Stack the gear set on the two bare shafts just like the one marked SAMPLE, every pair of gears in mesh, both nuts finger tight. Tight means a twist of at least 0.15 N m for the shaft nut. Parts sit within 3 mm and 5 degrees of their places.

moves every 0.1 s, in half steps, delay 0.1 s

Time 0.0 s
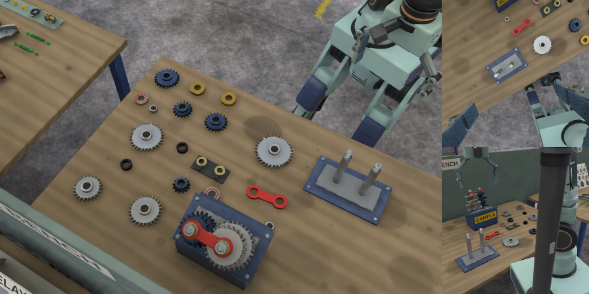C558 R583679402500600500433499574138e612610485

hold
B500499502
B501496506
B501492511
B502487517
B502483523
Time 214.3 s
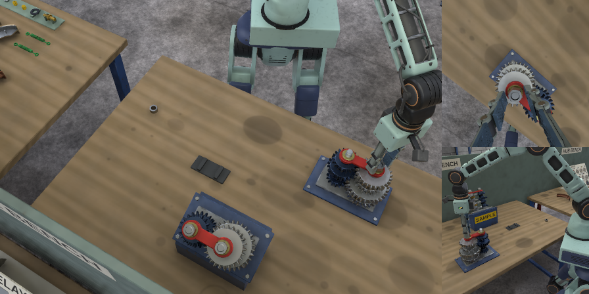C558 R595736384500600500421500439037e566633460

R500500500500396500500
R500500500500396500500
R500500500499394498500
R500500500499392498500
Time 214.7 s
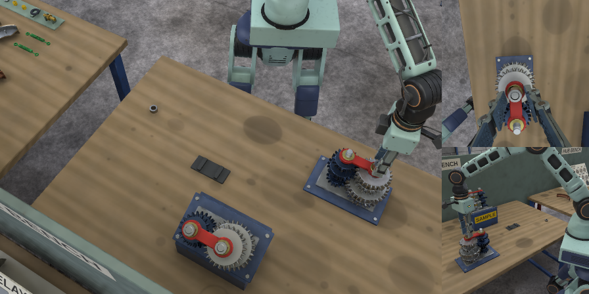C558 R595736384500600500489500401037e561633458

R500500500500396500500
R500500500500394500500
R500500500500394500500
R500500500500396500500
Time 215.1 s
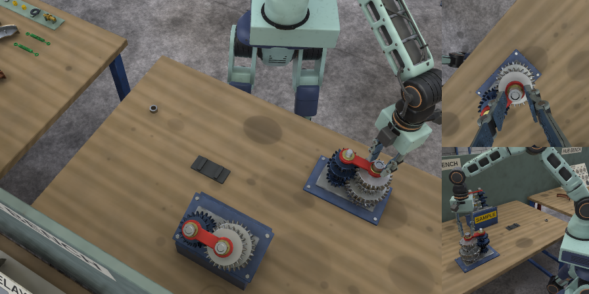C558 R595736384500600500557500418037e557634457

R500500500500394500500
R500500500500396500500
R500500500500394500500
R500502500499394498500
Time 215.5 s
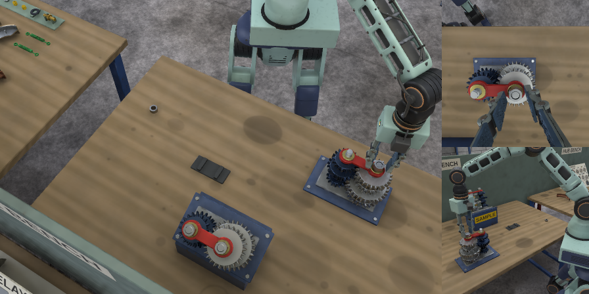C558 R595736384499600500599501483037e552636454

R500500500499402498500
R500500500500440500500
hold
R500500500
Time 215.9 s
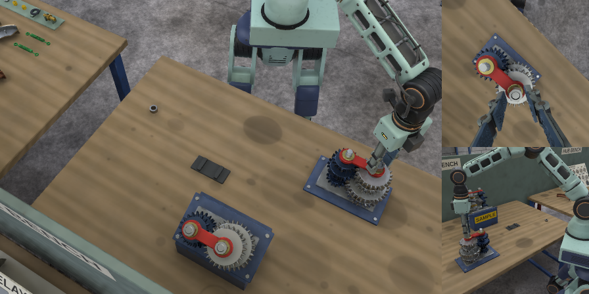C558 R595736384500600500588500548037e547638452

R500500500500500500477
R500500500
hold
hold
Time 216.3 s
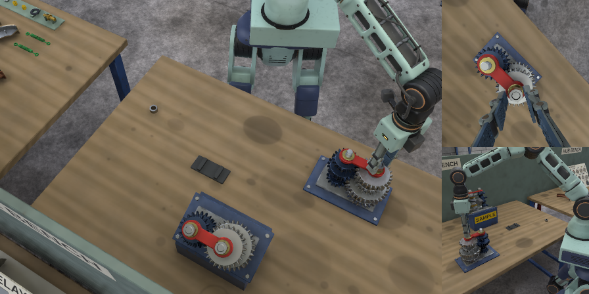C558 R595736384500600500587500549024e547638452

hold
hold
R498498501500508500500
R498500501500546500500
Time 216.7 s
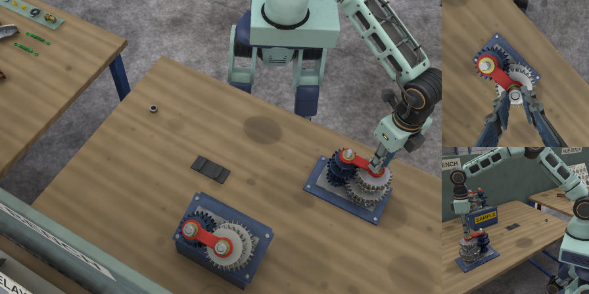C558 R595736384500600500588500548023e547638452

R498500501500586500500
R500500500500602500500
R500500500500604500500
R500500500500604500500
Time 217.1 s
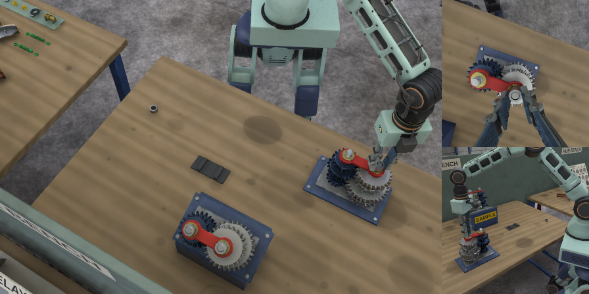C558 R595736384500600500599500488023e552636455

R500500500500608500500
R500500500500606500500
R500500500500606500500
R500500500502606499500
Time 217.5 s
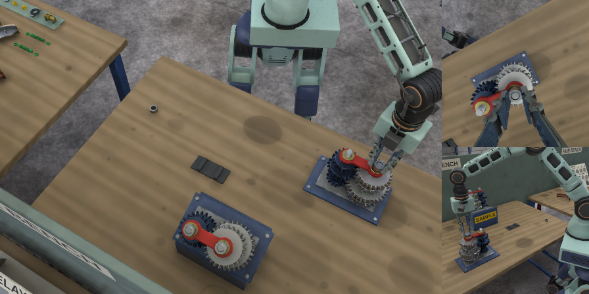C558 R595736384500600500567500426023e556634456

R500500500502604499500
R500500500500606500500
R500500500501608502500
R500500500501606502500
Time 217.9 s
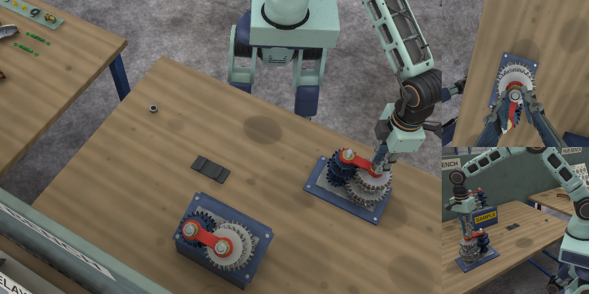C558 R595736384500600500483500401023e562633459

R500500500500604500500e531498510
R500500500502604499500
R500500500502606499500
R500500500500604500500
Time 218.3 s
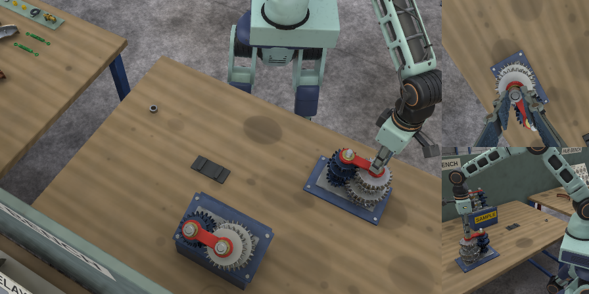C558 R595737384500600500423500436023e567633461

R500500500500606500500
R499500498502608499500
R499500498502606499500
R500500500500604500500
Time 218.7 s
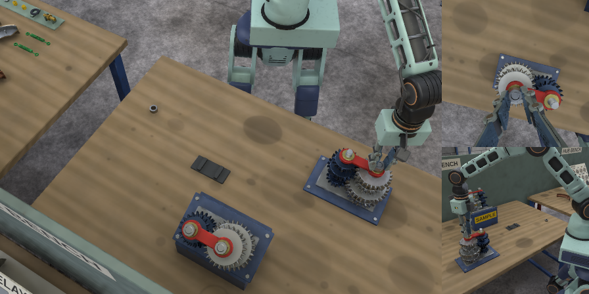C558 R595737384500600500402500521023e573633463

R500500500500604500500
R500500500500604500500
R500500500500606500500
R500500500500606500500
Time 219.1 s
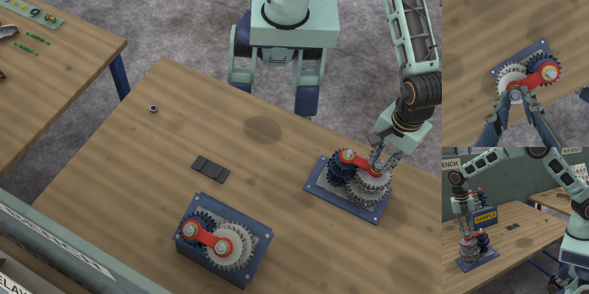C558 R595737384500600500439500579023e577634464

R500500500501600502500
R500500500502560499500
R500500500500520500500
hold
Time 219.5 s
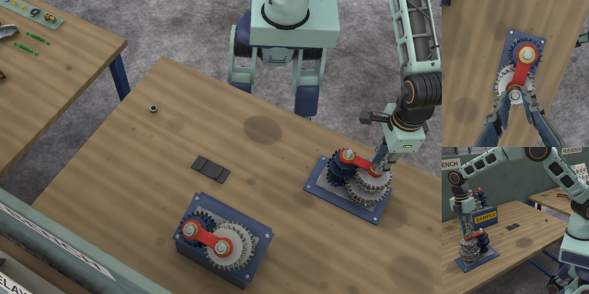C558 R595737384500600500502500600023e582635466

R500500500500500500500
R500500500500500500515
R500500500500500500514
hold
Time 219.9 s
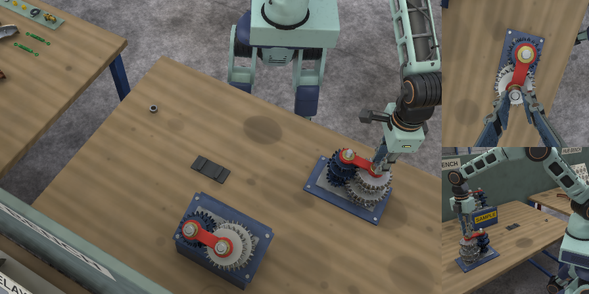C558 R595737384500600500502500600026e582635465

hold
R500500500500492500500
R500500500500456500500
R500500500500416500500
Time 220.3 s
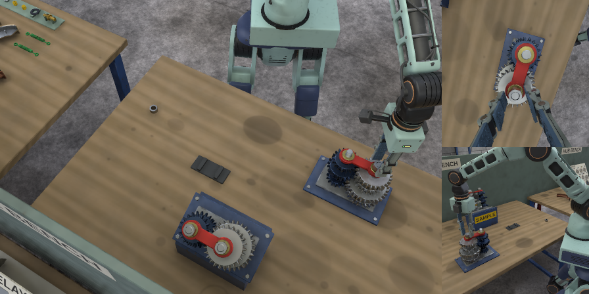C558 R595737384500600500499500600037e581635465

R499500498500398500500
R499500498500392500500
R500500500500394500500
R500500500500394500500
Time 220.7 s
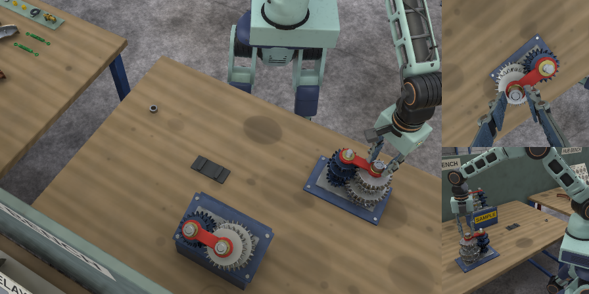C558 R595737384500600500427500569037e575634463

R500500500500392500500
R500498500500394500500
R500498500499396498500
R498500501499396498500e482498496
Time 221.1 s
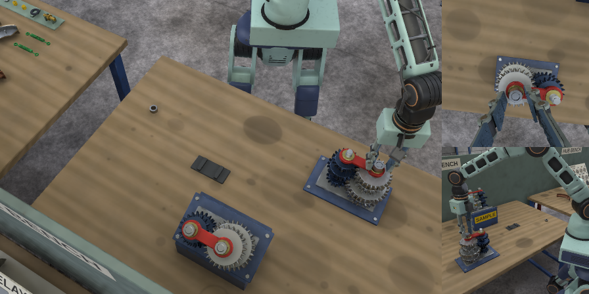C558 R595736384500600500400500494037e570633461

R498502501500396500500
R500500500500394500500
R500500500500394500500
R500500500500394500500
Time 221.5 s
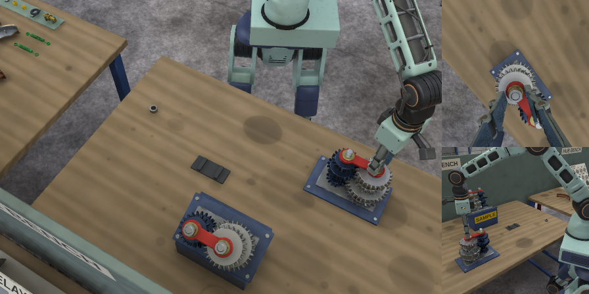C558 R595737384500600500434500425037e565633460

R500500500500394500500
R500500500500396500500
R500500500500396500500
R500500500499394498500
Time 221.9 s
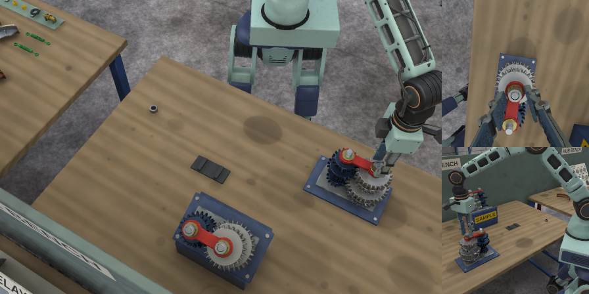C558 R595737384500600501499501400037e561634458

R500500500499396498500
R498500501500394500500
R500500500500394500500
R500500500500394500500
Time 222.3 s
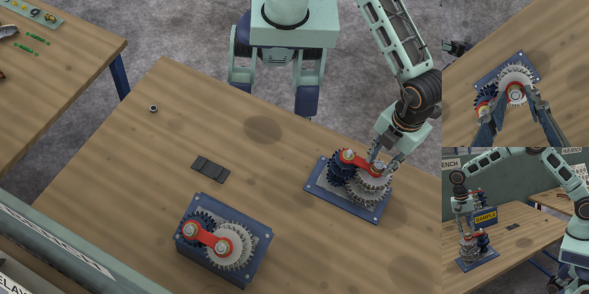C558 R595737384500600501578501438037e555635455

R500500500499394498500
R500500500499392498500
R500500500500394500500
R500500500500400500500
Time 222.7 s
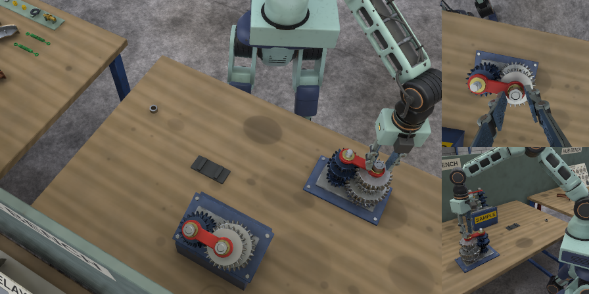C558 R595737384500600500599500513037e549637453

R500500500500438500500
hold
hold
R500500500500500500477
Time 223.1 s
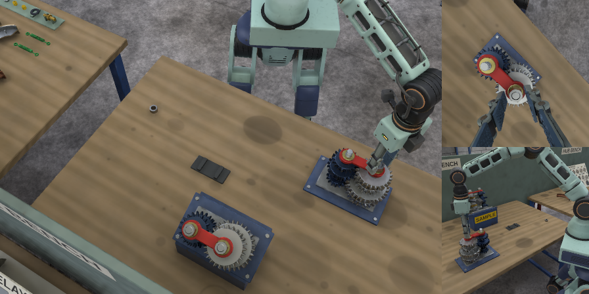C558 R595736384500600500587500549037e547638452

hold
hold
hold
hold
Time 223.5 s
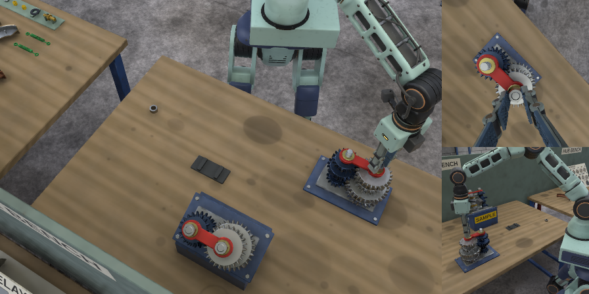C558 R595737384500600500587500549024e547638452

hold
R499500498500508500500
R499500498500546500500
R499500498500586500500
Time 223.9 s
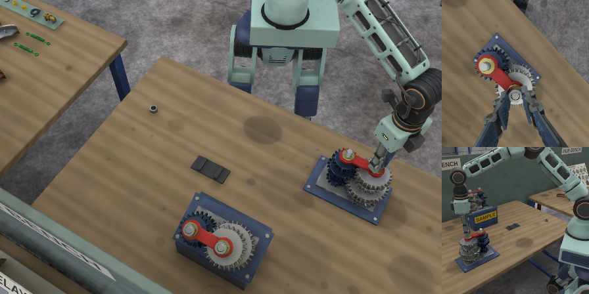C558 R595737384500600501590500543023e548638453

R499500498500602500500
R499500498500608500500
R499500498500606500500
R499502498500606500500
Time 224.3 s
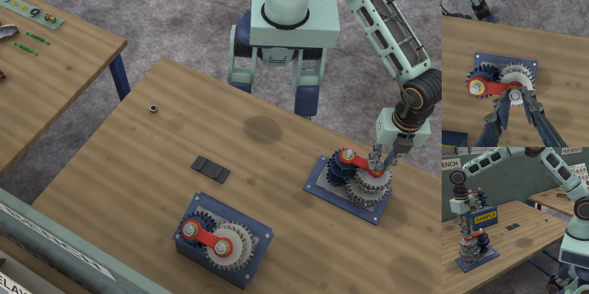C558 R595737384500600500595500468023e553636455

R499502498500608500500
R499502498501604502500
R499502498501608502500
R499502498500606500500
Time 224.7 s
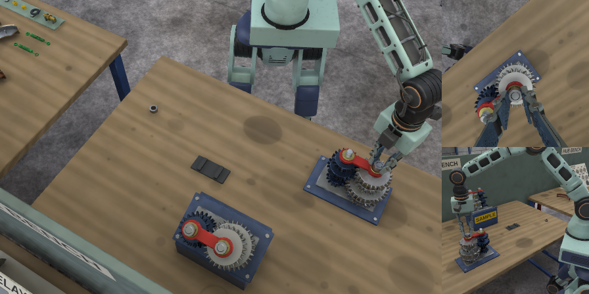C558 R595737384500600500542500409023e559634457

R499502498500606500500
R500502500501608502500
R500502500501604502500
R500502500502606499500
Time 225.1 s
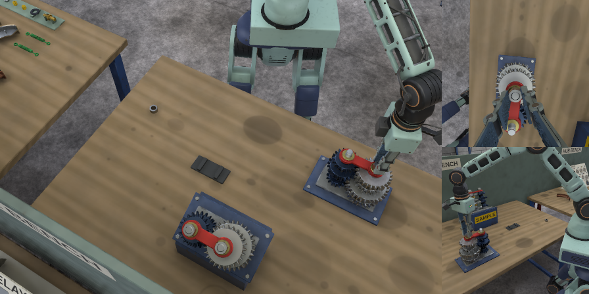C558 R595737384500600500473500404023e562633459

R500502500502606499500
R500502500502606499500
R500502500502606499500
R500502500503604501500
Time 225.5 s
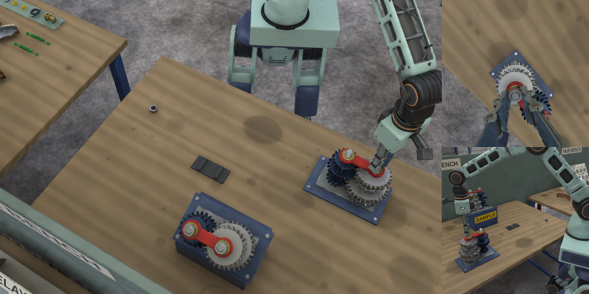C558 R595737384500600500412500453023e567633461

R500502500502604499500e532504508
R500502500500604500500
R500502500501606502500
R500502500500606500500
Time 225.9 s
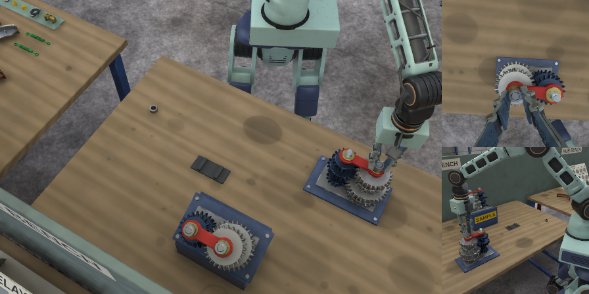C558 R595737384500600500405500531023e574633463

R500502500500606500500
R500502500503604501500
R502502499502606499500
R502502499500598500500
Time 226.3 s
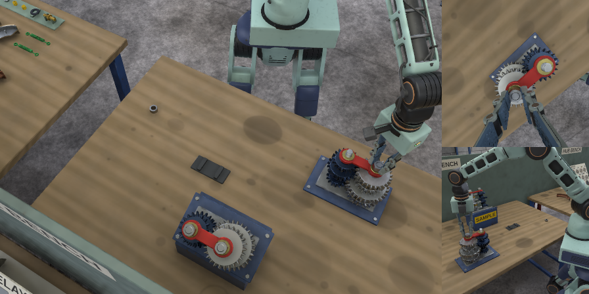C558 R595737384500600500465500594023e580635465

R502502499501562502500
hold
R502502499500502500500
hold
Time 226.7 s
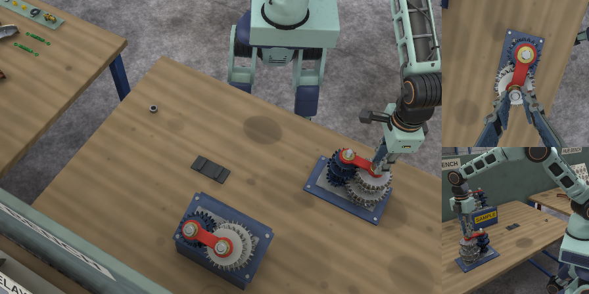C558 R595737384500600500502500600023e582635465

R502502499500500500515
R502502499500500500514
hold
hold
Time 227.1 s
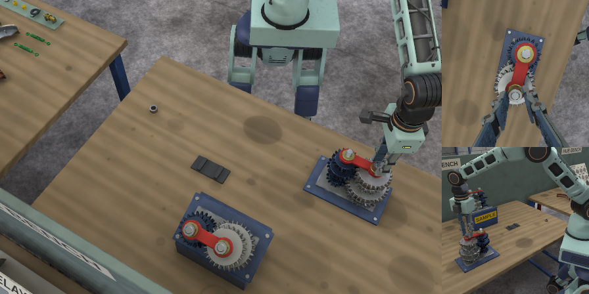C558 R595737384500600500502500600038e582635465

R498498501500492500500
R498500501500454500500
R500500500500412500500
R499500498500392500500
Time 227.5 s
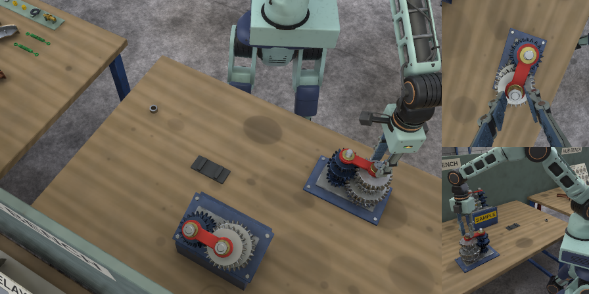C558 R595737384500600500488500599037e581635465

R499500498499388498500
R500500500499388498500
R498500501500388500500
R500498500500392500500
